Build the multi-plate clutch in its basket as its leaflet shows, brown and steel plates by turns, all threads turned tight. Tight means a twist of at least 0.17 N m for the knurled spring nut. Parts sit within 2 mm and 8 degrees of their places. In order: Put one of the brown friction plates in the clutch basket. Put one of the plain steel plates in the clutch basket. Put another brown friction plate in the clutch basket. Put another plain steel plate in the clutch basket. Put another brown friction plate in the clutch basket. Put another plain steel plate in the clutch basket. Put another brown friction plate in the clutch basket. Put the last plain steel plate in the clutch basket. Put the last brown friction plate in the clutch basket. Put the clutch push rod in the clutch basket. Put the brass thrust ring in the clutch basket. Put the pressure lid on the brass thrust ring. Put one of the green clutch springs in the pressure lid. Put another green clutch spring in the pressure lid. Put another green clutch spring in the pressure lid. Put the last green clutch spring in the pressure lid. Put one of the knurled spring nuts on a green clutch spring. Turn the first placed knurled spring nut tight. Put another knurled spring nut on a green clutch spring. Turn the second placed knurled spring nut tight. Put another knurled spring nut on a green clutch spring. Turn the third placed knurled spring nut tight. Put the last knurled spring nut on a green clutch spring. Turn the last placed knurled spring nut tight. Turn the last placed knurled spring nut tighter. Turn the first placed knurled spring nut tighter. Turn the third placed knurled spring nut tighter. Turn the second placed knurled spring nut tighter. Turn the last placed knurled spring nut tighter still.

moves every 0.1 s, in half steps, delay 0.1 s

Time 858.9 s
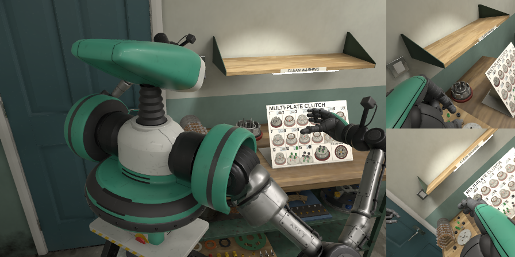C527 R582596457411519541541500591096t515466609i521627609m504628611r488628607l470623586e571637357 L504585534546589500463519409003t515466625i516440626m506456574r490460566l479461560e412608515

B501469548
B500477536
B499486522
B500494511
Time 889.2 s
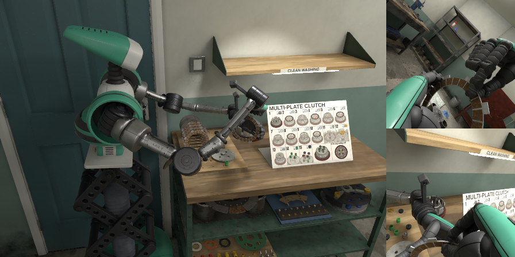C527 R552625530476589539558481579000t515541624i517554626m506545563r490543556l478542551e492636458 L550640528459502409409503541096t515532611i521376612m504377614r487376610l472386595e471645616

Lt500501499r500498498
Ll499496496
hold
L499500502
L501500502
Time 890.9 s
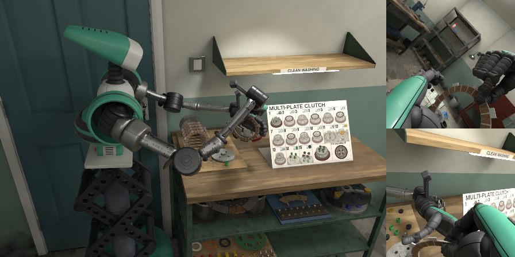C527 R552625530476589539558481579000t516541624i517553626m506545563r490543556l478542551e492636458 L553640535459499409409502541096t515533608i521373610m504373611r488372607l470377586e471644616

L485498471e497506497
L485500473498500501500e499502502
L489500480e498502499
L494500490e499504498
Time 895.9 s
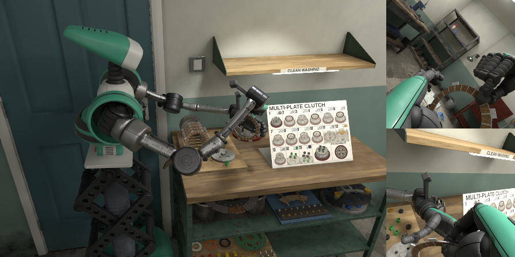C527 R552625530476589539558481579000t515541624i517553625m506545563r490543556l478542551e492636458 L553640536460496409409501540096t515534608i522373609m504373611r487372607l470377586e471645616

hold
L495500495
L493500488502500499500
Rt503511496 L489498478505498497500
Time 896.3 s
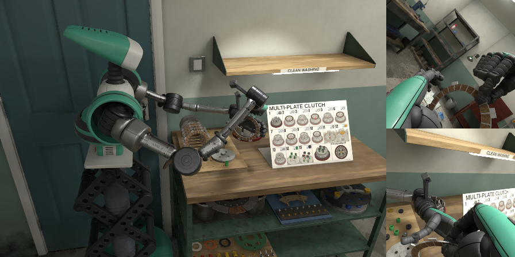C527 R552625530476589539558481579000t515541624i517553625m506545563r490543556l478542551e492636458 L553640535459496409409501541096t515533608i522373609m504373611r487372607l470377586e471645616

L487496473505498497500
L486498475503498497500
L490498483503498497500
L494498492
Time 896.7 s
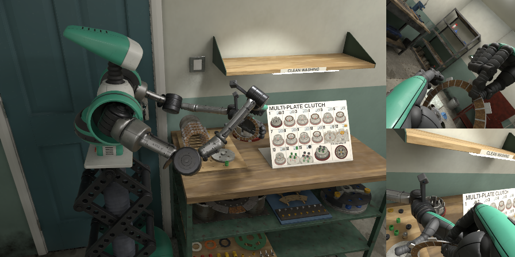C527 R552625530476589539558481579000t516540624i517553625m506545563r490543556l478542551e492636458 L551640530460499408408502540096t515533608i522373609m504373611r487372607l470377586e470646616

hold
hold
hold
Lt500497504i499505504m500506505r500505505l502505505
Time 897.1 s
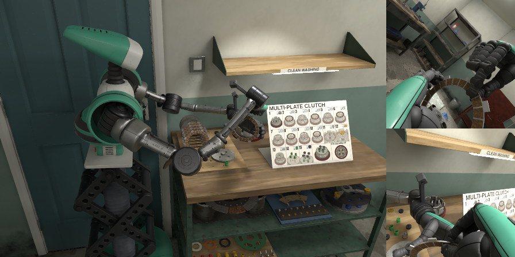C527 R552625530476589539558481579000t516540624i517553625m506545563r490543556l478542551e492636458 L550640529461500408408502539096t515533608i522373609m504373611r487372607l470377586e470646617

Lt500491508i499510509m500511509r500511509l502510510
Lt500490508i500511509m500512509r500513509l502510510
Lt500491505i500512507r500506504l501509507
Lt500501500i500501500m500506503r501498498
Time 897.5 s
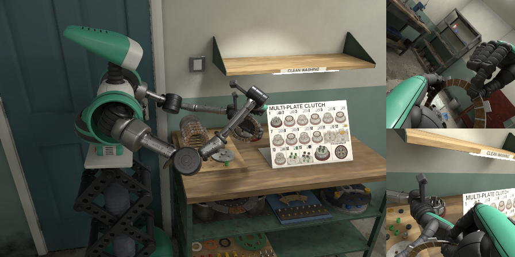C527 R552625530476589539558481579000t516540624i517553625m506545563r490543556l478542551e492636458 L550640529461500408408502539096t515526616i521382617m504384620r487383616l472387596e470646617

Lt500504496i500504501m500500499r501501500l500504503
Lt500501498i500505502m500500499
Lr500501500
Lt500497502i500505503m500501501r500501500l500502501
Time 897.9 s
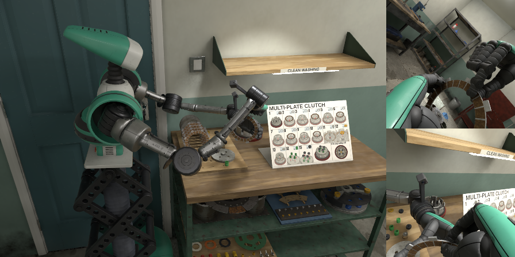C527 R552625530476589539558481579000t516540624i517553625m506545563r490543556l478542551e492636458 L550640529461500408408502539096t515528613i520385619m504386620r488383615l472392600e470646617

Lr500499500
Lr500499500
Lt500497501i501506503m500503501l500501501
Lt500497501i501507503r500501500l500502502
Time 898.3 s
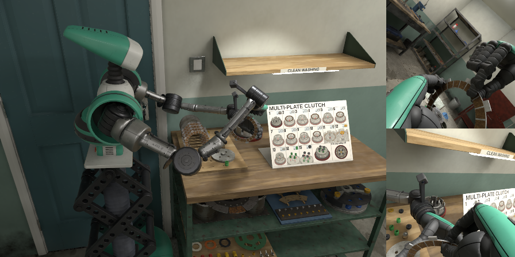C527 R552625530476589539558481579000t516540624i517553625m506545563r490543556l478542551e492636458 L550640529461500408408502539096t516526615i520386619m504387621r488382615l472394601e470646617

Lm500502501
Lt499499501
hold
hold
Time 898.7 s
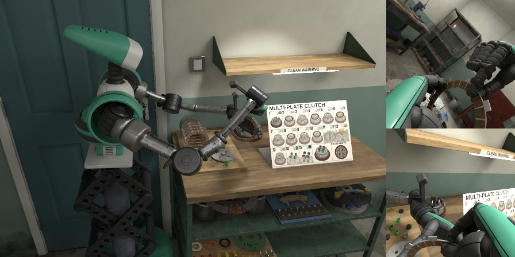C527 R552625530476589539558481579000t516540624i517553625m506545563r490543556l478542551e492636458 L550640529461500408408502539096t515524616i521386620m504389622r488383615l472396603e470646617

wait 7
Li500504502
Li500500501
Rt501511496 Lt499501499i500499499m500499499r500499499
Lt499502499i500500499m500498499r500498498l500498499
Lt497503498i500498498m500497498r500497498l500497498
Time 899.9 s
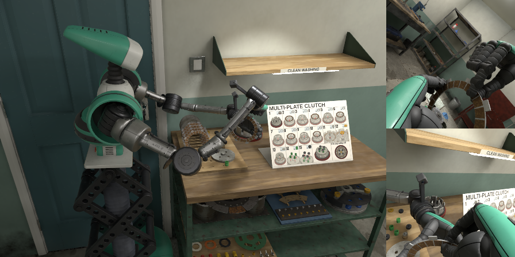C527 R552625530476589539558481579000t516540624i517553625m506545563r490543556l478542551e492636458 L550640529461500408408502539096t515525616i521383619m504388622r488382614l472397603e470646617

Lt499503498i500494496m500497498r500496498l500497498
Lt500507494i501489490m500489492r500491494l501492494
Lt502509491i501486487m500488491r500491493l498484486
Lt502506494m500490493r500495496
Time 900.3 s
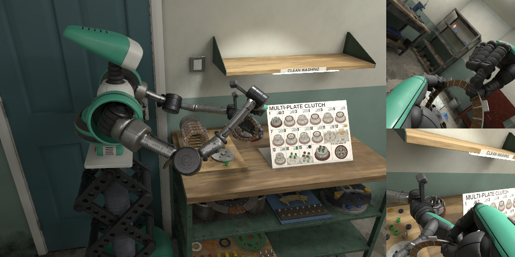C527 R552625530476589539558481579000t516540624i517553625m506545563r490543556l478542551e492636458 L550640529461500408408502539096t514532611i521377615m504380616r488375610l473391599e470646617

Li500498497r500499499
Li500502502
Ll499496496
hold
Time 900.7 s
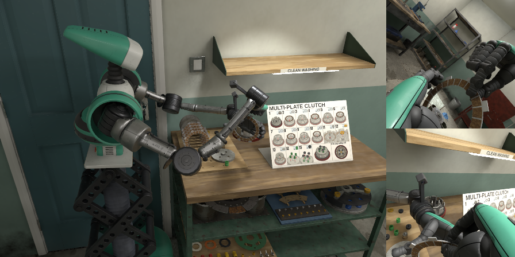C527 R552625530476589539558481579000t516540624i517553625m506545563r490543556l478542551e492636458 L550640529461500408408503539096t515536606i521372608m504373611r487372607l471382591e470646617

L501500502l499496496
L505500512
L511498528
L513498535t500499501
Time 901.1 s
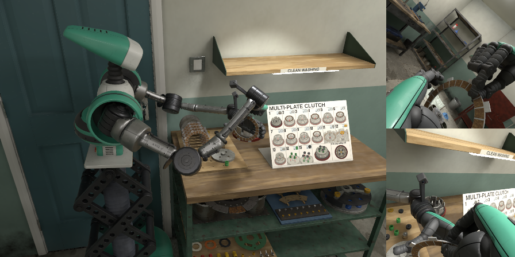C527 R552625530476589539558481579000t516540624i517553625m506545563r490543556l478542551e492636458 L551640531461500408408502539096t515536606i521373610m504373611r487372607l470378587e470646617

L514498533t500497502
L509500521
hold
hold
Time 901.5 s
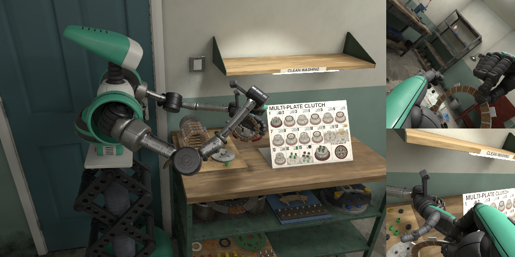C527 R552625530476589539558481579000t516540624i517553625m506545563r490543556l478542551e492636458 L553640537461500408408502539096t516534608i521373610m504373611r487372607l470378587e470645618

hold
hold
L496498491497502503500
L493498479495504505500
L490498470495504505500
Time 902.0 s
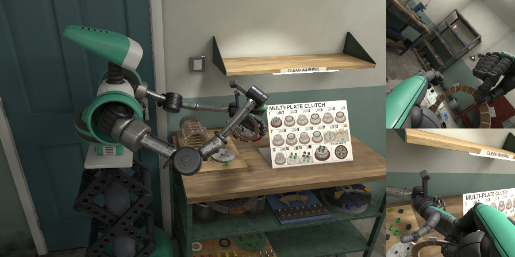C527 R552625530476589539558481579000t516540624i517553625m506545563r490543556l478542551e492636458 L553640536461499408408502539096t516533608i521373610m504373611r487372607l470378587e470645617

L486500467497504503500
L485500471
L487500478
hold
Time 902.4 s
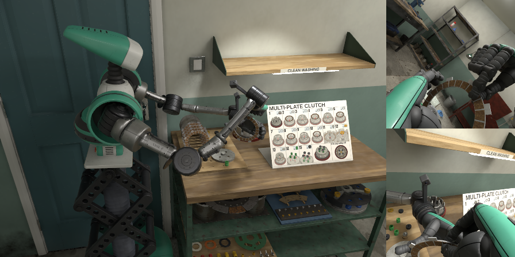C527 R552625530476589539558481579000t516540624i517553625m506545563r490543556l478542551e492636458 L550640529458496409409501542096t516533608i521373610m504373611r487372607l470378587e470646614

hold
L498500499
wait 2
L500498500t500500501i500504503m500503502r500503503l501503503
Lt500494506i500510508m500509507r500509507l502508508
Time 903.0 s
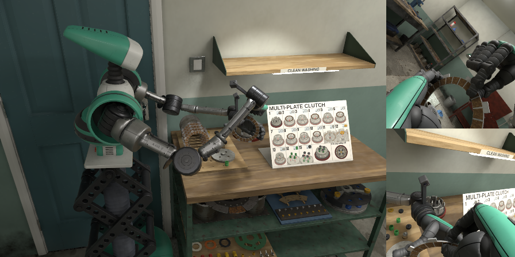C527 R552625530476589539558481579000t515540624i517553625m506545563r490543556l478542551e492636458 L550640528458496409409501542096t516533608i521373610m504373611r487372607l470378587e470647614

Lt499489508i500513509m500512509r500513509l501512510
Lt500491507i500510507m500512508r500513508l500505505
Lt500501500i500500499m500497497r500503502l500499500
Lt500502498i500500499m500494495
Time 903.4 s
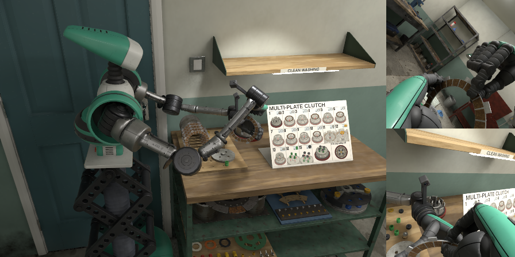C527 R552625530476589539558481579000t516540624i517553625m506545563r490543556l478542551e492636458 L550640528458496409409501542096t515526615i521383618m504385620r487384616l472390599e470647614

hold
Lt500496502i500504502m500502501r501501500l500502502
hold
Lm500503502l500503502
